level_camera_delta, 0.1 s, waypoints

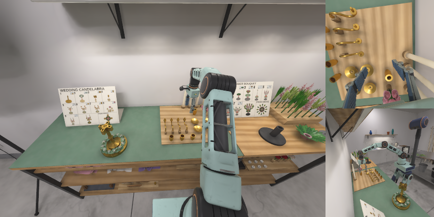R 212 554 677, -1 100 0, -20 0 98, 86. Base. Camera 676, 0 64 77, 100 0 0

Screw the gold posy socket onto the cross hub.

R555516526501478500500 B500500500
